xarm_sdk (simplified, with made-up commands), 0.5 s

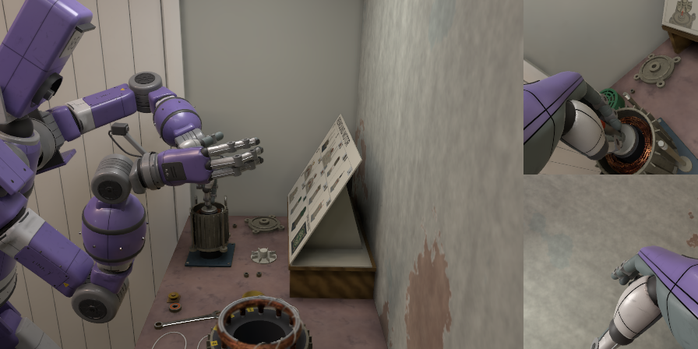R 545 -237 489, 83 53 17, 52 -85 10, 96, tips 15 -12 123, 21 106 124, 4 106 125, -13 107 122. L 478 227 178, -3 1 -100, -22 -98 0, 7, tips 15 -36 124, 23 -57 125, 6 -59 124, -10 -41 59. Base. Camera 525 -1099 747, 7 93 -35, 100 -8 0
right.set_servo_cartesian([545.0, -237.1, 489.2, 28.9, -78.5, -177.1])
right.set_gripper_position(850)
right.move_thumb(15.0, -12.1, 123.1)
right.move_index(21.1, 105.7, 124.2)
right.move_middle(4.0, 106.3, 125.3)
right.move_ring(-12.5, 106.7, 121.6)
left.set_servo_cartesian([478.1, 227.4, 177.6, -180.0, 1.8, -12.7])
left.set_gripper_position(63)
left.move_thumb(15.2, -36.0, 123.8)
left.move_index(23.2, -57.2, 125.1)
left.move_middle(6.2, -59.0, 123.9)
left.move_ring(-10.1, -40.7, 59.2)
base.move(0.0, 0.0, 0.0)

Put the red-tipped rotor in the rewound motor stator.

right.set_servo_cartesian([544.8, -237.4, 489.1, 29.3, -78.3, -177.5])
right.move_thumb(14.9, -12.0, 123.1)
left.set_servo_cartesian([478.2, 227.5, 172.6, -180.0, 1.8, -12.7])
left.set_gripper_position(57)
left.move_thumb(15.2, -35.7, 124.3)
left.move_index(23.2, -56.2, 125.1)
left.move_middle(6.2, -59.1, 124.9)
left.move_ring(-10.1, -40.9, 62.9)
